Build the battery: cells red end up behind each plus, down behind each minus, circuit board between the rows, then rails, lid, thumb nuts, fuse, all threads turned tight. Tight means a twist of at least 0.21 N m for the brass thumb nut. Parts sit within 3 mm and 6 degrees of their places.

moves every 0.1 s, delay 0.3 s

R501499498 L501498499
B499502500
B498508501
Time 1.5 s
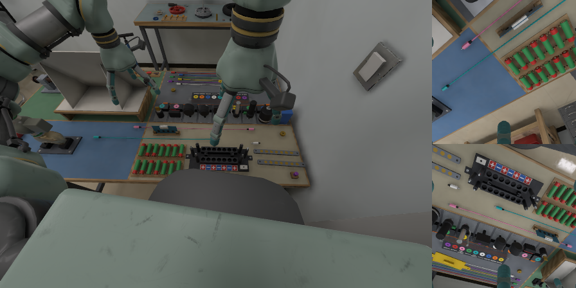C559 R513558302500600500401500515142t500418647i571541647m429541647e559462262 L428585359500600500599500486142t500582647i571459647m429459647e384542307

B496517503
B494527505
B492535506
B490543508
B489549509
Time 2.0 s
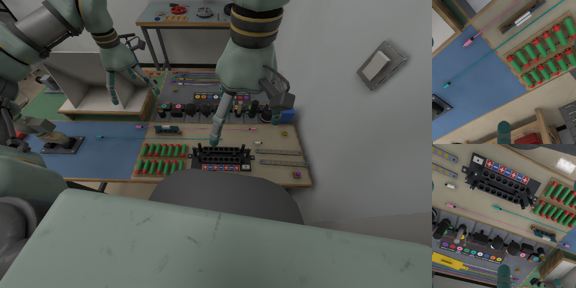C559 R513558302499600500401499515142t500418647i571541647m429541647e556462262 L427585359500600500599500486142t500582647i571459647m429459647e381542307

R499499499 B488554510
B487557510
B485560510
B485562511
B485563511
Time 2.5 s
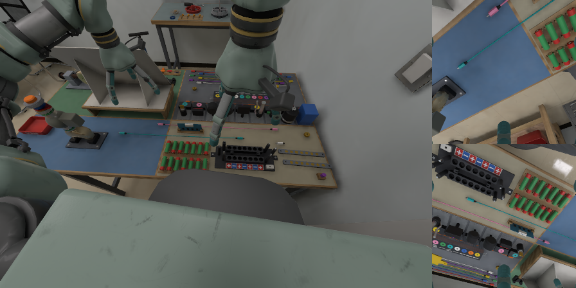C559 R513558302500600500401500515142t500418647i571541647m429541647e558462262 L428585359500600500599500486142t500582647i571459647m429459647e383542307

B486562511
B486559510
B487555510
B488550509
B490545508
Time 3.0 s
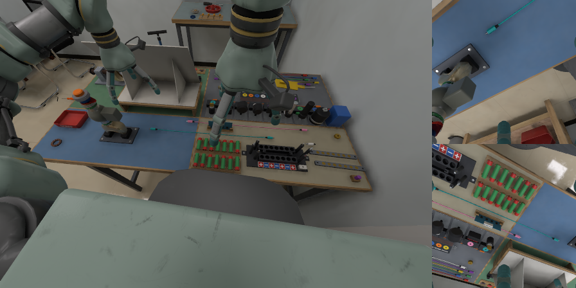C559 R513558302500600500401500515142t500418647i571541647m429541647e562462262 L428585359500600500599500486142t500582647i571459647m429459647e388542308

B492538507
B493530505
B495521504
B497512502
hold
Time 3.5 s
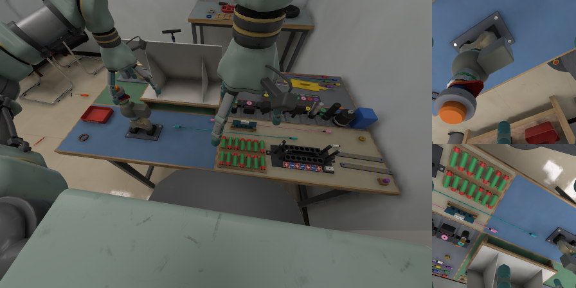C559 R514558302500600500401500515142t500418647i571541647m429541647e560462262 L429585360500600500599500486142t500582647i571459647m429459647e386542307

hold
hold
hold
hold
hold
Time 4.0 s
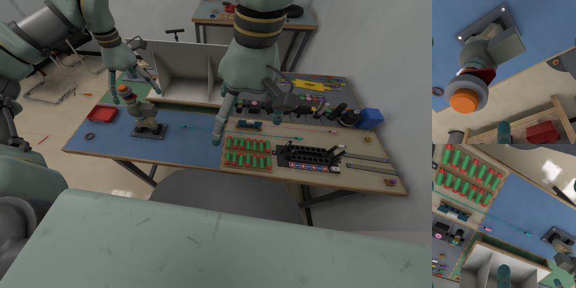C559 R514558302500600500401500515142t500418647i571541647m429541647e559462262 L428585360500600500599500485142t500582647i571459647m429459647e384542307

hold
hold
hold
hold
hold
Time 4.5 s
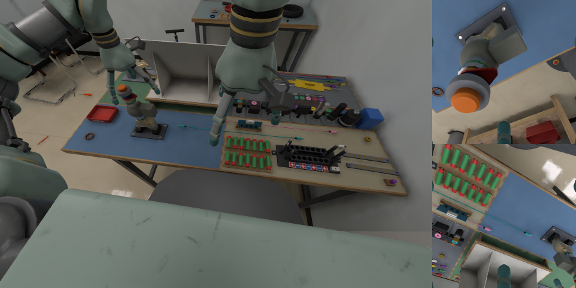C559 R513558302500600500401500515142t500418647i571541647m429541647e559462262 L428585359500600500599500486142t500582647i571459647m429459647e384542307

R504501499501495501500t500502500i498499500m502499500e510504509 L506501497500498500500t500497500i498501500m502501500
R508503500501490502500t500511500i491495500m509495500e524508515 L512503496500496499500t500489500i490506500m510506500
R514506502502483504500t500512500i490494500m510494500e539514523 L521506495500493499500t500488500i490506500m510506500
R519508504502479505500t500510500i491495500m509495500e548520526 L527508494499492499500t500490500i490506500m510506500
R521509505503476506500t500507499i491495499m509495499e551524525 L531510493499491498500t500493500i491505500m509505500
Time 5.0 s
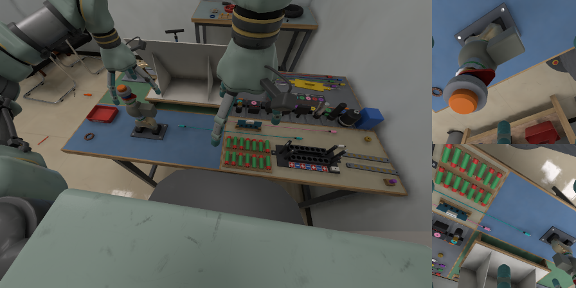C559 R514558303500600500401500511142t500419647i569540647m430540647e559462262 L429586359500600500599500487142t500580647i570460647m430460647e384542307

R521509504503475506500t500506500i491495500m509495500 L531510492499490498500t500494500i490506500m510506500
R520509504503474506500t500505500i491495500m509495500 L530510492499489498500t500495500i490505500m510505500
R519509503503474506500t500506500i490494500m510494500 L529510492499489498500t500494500i490505500m510505500
R520509503504475506500t500507500i490494500m510494500 L530510492499490498500t500493500i490506500m510506500
R521510504505475505500t500508500i490494500m510494500 L531510492500490498500t500492500i490506500m510506500
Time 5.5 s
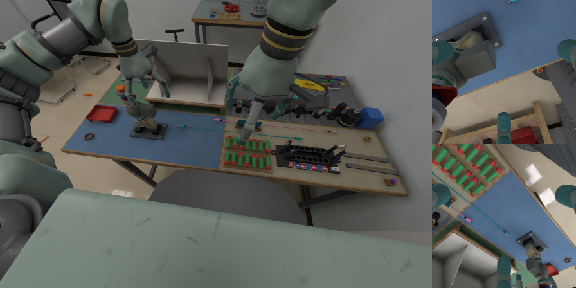C559 R522563305489599502404491472108t500435647i553531647m447531647e583472272 L442590356503600499600497503107t500564647i552470647m448470647e389548312

R521510504506475505500t500508500i490494500m510494500 L531510492500490498500t500492500i490506500m510506500
R521510504507475505500t500508500i490494500m510494500 L531510492499490498500t500492500i490506500m510506500
R520509504507475505500t500508500i490494500m510494500 L530510493499490498500t500492500i490506500m510506500
R520509504507475505500t500508500i489494500m511494500 L531510493499490498500t500492500i489506500m511506500
R520509504507475505500t500511500i489494500m511494500 L530510492500490498500t500489500i489506500m511506500
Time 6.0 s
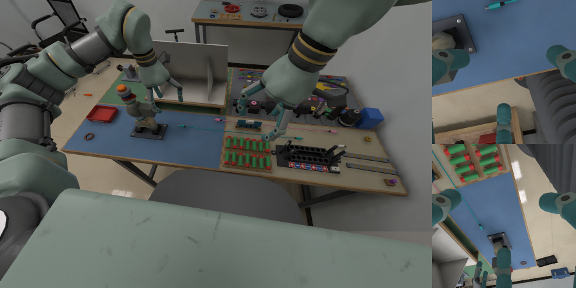C559 R531567308479598504425487436079t500447647i539522647m461522647e600481274 L456596353506600498598494519078t500553647i538478647m462478647e395554317

R520510504507475505500t500512500i489494500m511494500 L530511492499490498500t500488500i489506500m511506500
R520510504508475505500t500512500i495497500m505497500 L530510492499490498500t500488500i495503500m505503500e522520509
R520510504509476505500t500512500i495497500m505497500 L531511493499490498500t500487500i496503500m504503500
R520509504510476505500t500513500 L530510492499490498500t500487500
R520509504511476505500t500502499i495497498m505497498 L530511493499490498500t500496498i493504497m507504497
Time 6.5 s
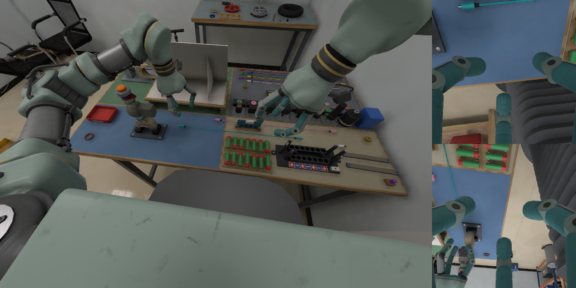C559 R540572310470595505457491410046t500462647i524514647m476514647e615493272 L470601351510600498593492535045t500537647i523486647m477486647e404561321

R520509504511476505500t500506498i489494496m511494496 L530510493498490498500t500497500i499501500m501501500
R519510505511476505500t500502499i497498499m503498499 L530510493498490498500t500498500
R519510505511476504500t500510498i493496497m507496497 L529510493498490498500i502499501e523509507
R519509505512477504500t500513496i489494494m511493494e517523490 L529511492499490498500m499499500
R519509504513477504500t500498501i504502502m496502502e516522488 L529511492498490498500t500499500
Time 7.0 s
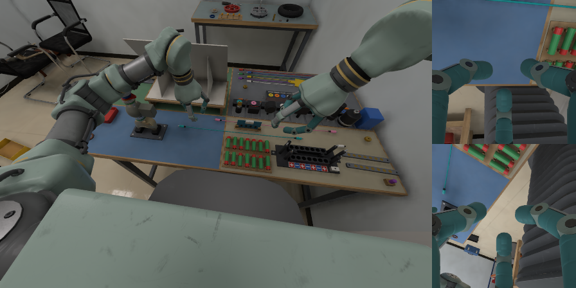C559 R549577313459591506494504400026t500474645i516509644m484509644e627506267 L484607348513599497586490550033t500527647i520489646m480489646e414569325

R519509504513477504500t500496503i508505504m491505504 L529510492498490498500e523509505
R519510504514477504500t500493503i511506505 L529510493498490498500e523507505
R519509504514478504500 L529510493499490498500
R518509505515478504500 L529511493499490498500
R518509504515478504500 L529511492499490498500e524510502
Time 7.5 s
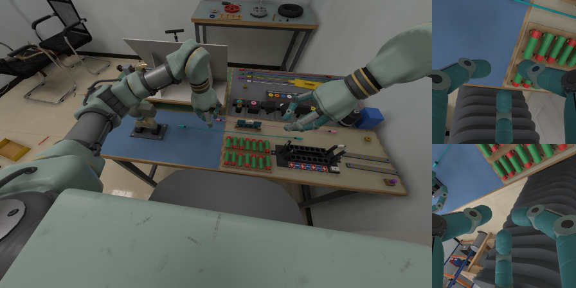C559 R558582315451587507529525408029t500476647i519511646m481511646e635517261 L498612345516599497577490563033t500525647i521488647m479488646e424573327

R518510505515478504500 L529511493498490498500e522507502
R519510504515479504500 L527511493498490498500e521503503
R518509504516479504500 L523514494498491499500e518505501
R518509505517480504500 L517519495499494499500e514510498
R518509505518480504500 L510525497500496499500
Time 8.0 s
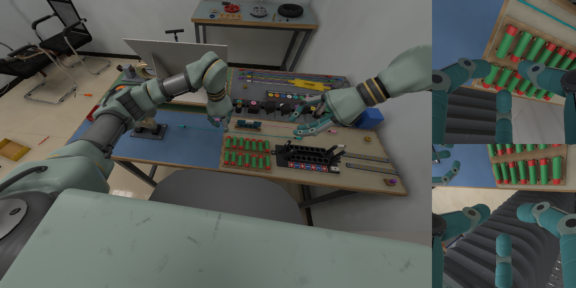C559 R565586318443582509553545428033t500475646i521512647m479512647e639525256 L510617342519598497567490574033t500525647i521488647m479488646e432577328

R518510505518480503500 L504530498
R518510504518480503500 L500531499
R517509504517481503500 L499529499
R515507503514484503500 L498522499e499507497
R511505502511488502500 L499515499e499502499
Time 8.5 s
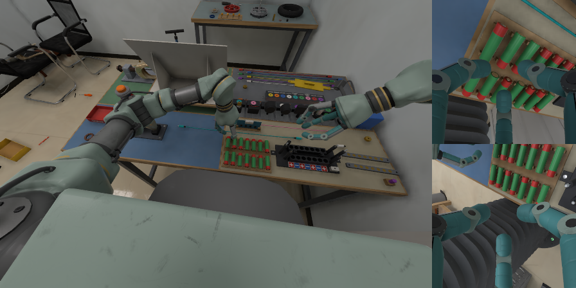C559 R575592321434575510569565467033t500475646i521512647m479512647e642535251 L517630341520598497560490579033t500525647i521488647m479488646e437584326

R506502501507492501500
R502500500504496501500 L499502499
hold
hold
hold
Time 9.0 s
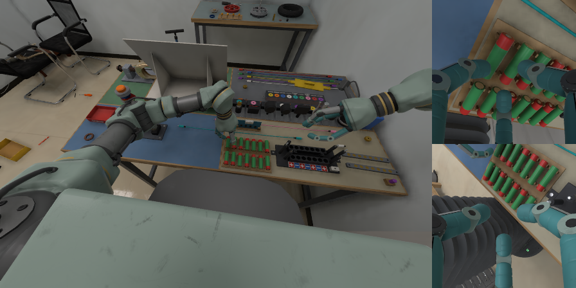C559 R580594322430571510570571490033t500475646i521512647m479512647e643539250 L517637341520598497560490579033t500525647i521488647m479488646e437586325

hold
hold
R498498499 L498497499
R497497498
L498497499
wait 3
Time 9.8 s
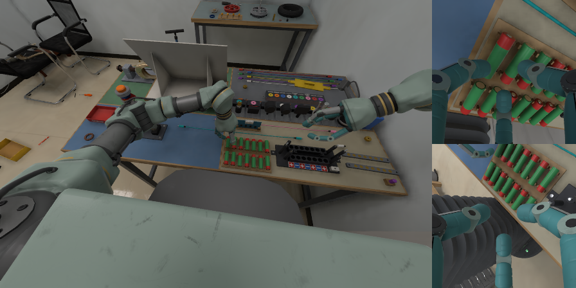C559 R580594322430570510570571490033t500475646i521512647m479512647e643539250 L516637341520598497560490579033t500525647i521488647m479488646e436586325

L499503499
L499507498
L500513498
L500515499
L500516499
L499514499t500495500i496502500m503502500
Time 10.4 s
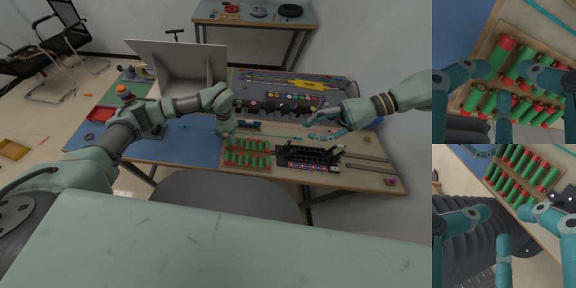C559 R580594322430570510570571490033t500475646i521512647m479512647e643539250 L516639341520598497560490579033t500525647i521488647m479488646e437587324

L500510499i495502500m504502500
L500507499t500495500i495502500m504502500
L500503499t500495500i495503500m504502500
L500501499t500495500i500501500m504502500
L500501499t500494500m504502500
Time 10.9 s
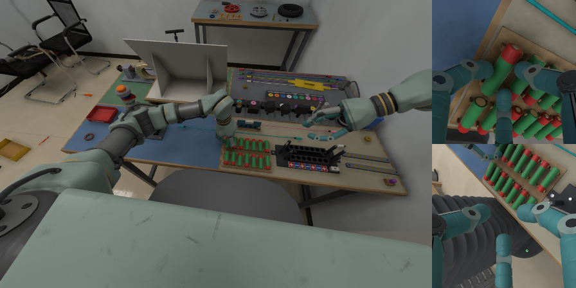C559 R580594322430570510570571490033t500475646i521512647m479512647e643539250 L517645341520598497560490579025t500520647i517490647m482489647e437590322

L501501498t500494499m505503500
Lt500493499
L501501498t500493499m505503499
Li498501499m505503499
Lt500494499m505502500
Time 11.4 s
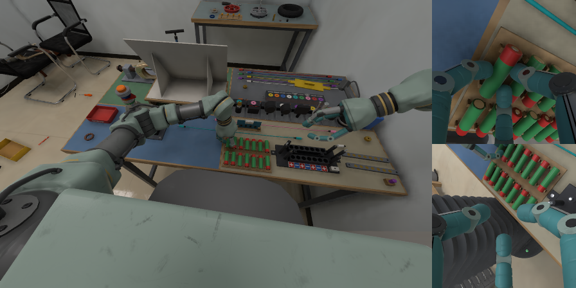C559 R580594322430570510570571490033t500475646i521512647m479512647e643539250 L517646341520598498560489579019t500514647i519489647m486493647e438591323

L500501499t500499499m505502500
Li498502499m505502500
Li498502499m506503499
Lt500496499i495503498m504502498
Lt500491496i489507495m510504493
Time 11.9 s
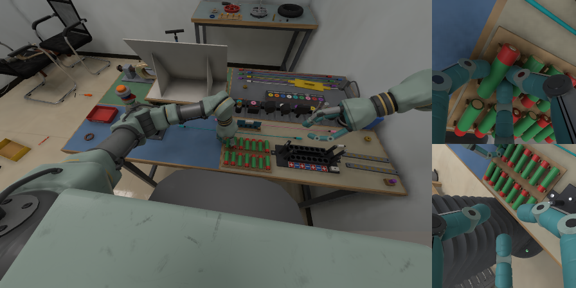C559 R580594322430570510570571490033t500475646i521512647m479512647e643539250 L518646341520598498560490579015t500511647i521487647m490495647e438591323

Lt500487494i483510492m515507490
Lt500487493i481511491m516507489
R498499499
R494504500 L499498498
R490510500 L499494498
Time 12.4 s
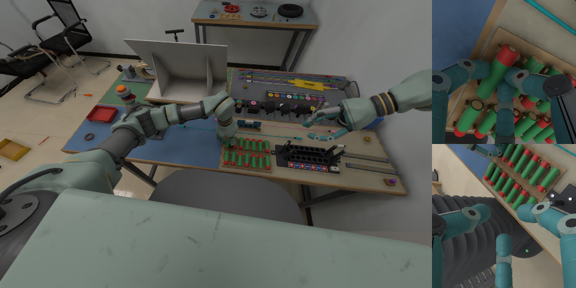C559 R580594322430570510570571490033t500475646i521512647m479512647e643539250 L518646341520598497560490579010t500509646i520487647m494498645e438591322

R485516501 L499488498501502499500
R484517501 L500481499503506497500
R486514501 L503472497507514494500
R491508500 L508465495511523491500i483512491
R495503499 L518462490515531488500
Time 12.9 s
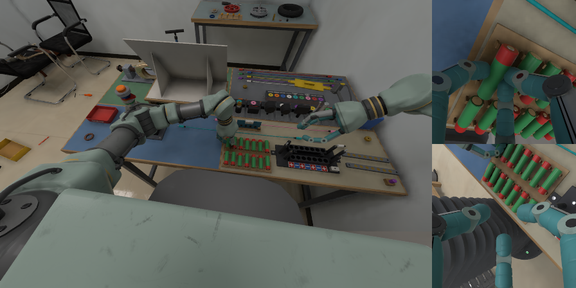C559 R575599322430570510570571490033t500475646i521512647m479512647e642540253 L518643340521598498562488577009t500508646i520487647m494499645e437589323

L529465485517536486500
L539468481519539484500
L545472479519539484500
L547473478519539484500e518503501
L547474478519539484500
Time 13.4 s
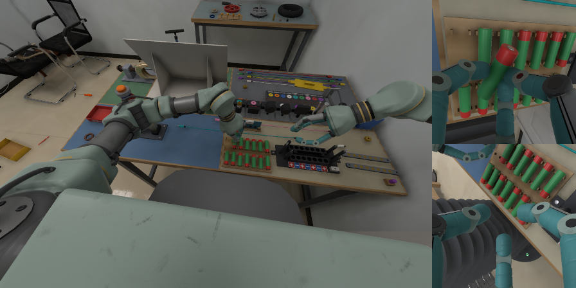C559 R574602323430570510570571490033t500475646i521512647m479512647e642541255 L529628336540591506585460535009t500508646i520487647m494499645e436584326

L547474479519539484500i483513491
R498498499 L546475480519538484500
L540477483516533486500
L532481486513527489500
L520488490508517493500
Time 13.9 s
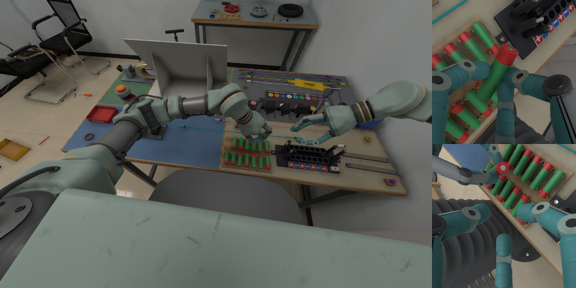C559 R573602323430570510570571490033t500475646i521512647m479512647e642541255 L552616326563577498573440467009t500508646i520487647m494499645e445584326

L510493494505509496500
hold
hold
hold
hold
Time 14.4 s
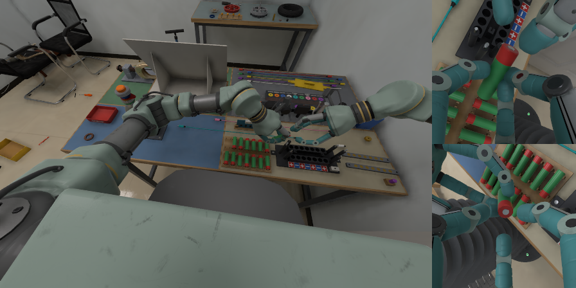C559 R573602323430570510570571490033t500475646i521512647m479512647e642541255 L561610322570571490554439442009t500508646i520487647m494499645e451582327

hold
R497501499499500500500
R494504500499500501500
R490508501498499502500
R489509502498499502500t500504500i496498500m504498500
R490508502498499502500m505497500e495501514
R492505501t500504500i495497500
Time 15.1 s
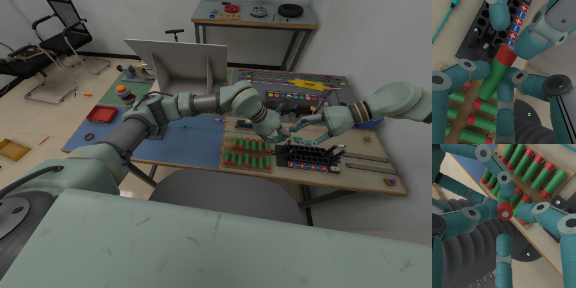C559 R572604323429570509569572489033t500475646i521512647m479512647e641542256 L561610322570571490554439442009t500508646i520487647m494499645e451582327

R495502500t500504500i495497500m505497500
Rt500504500i495497500m505497500
Rt500504500i495497500m505497500
Rt500504501i495497500m505497500
Rt500504500i500500499
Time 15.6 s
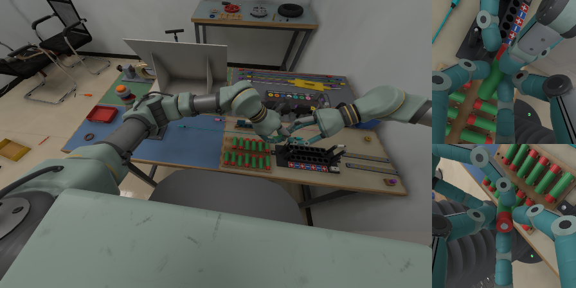C559 R569607324428569507568573489019t500481646i515509647m485509647e640542260 L561611322570571490554439442009t500508646i520487647m494499645e451582327

Rt500502498i495497497m505497497 Lt500491495i487510493m511504493
Rt500508495i487493492m513493492 Lt500497498i495503498m504501498
Rt500511494i483490490m516491490 Lt500501500i501500500m499500500
Ri484491491m515492491 Lt500502500i502499500m498499500
Lt500503500i502499500m497498500
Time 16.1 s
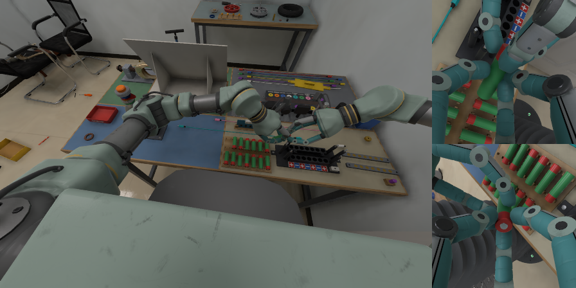C559 R569607324428569507568573489014t500484646i513507647m488507647e640542260 L561610322570571490554439442010t500509646i520487647m494498645e451582327

Lt500504500i503498500m497498500
Lt500515500i508496499m487491500
Lt500513500i506497499m488491501
Li502500499
Ri484491491 Lt500506501i498502500
Ri485492492m514492492 Li495503500
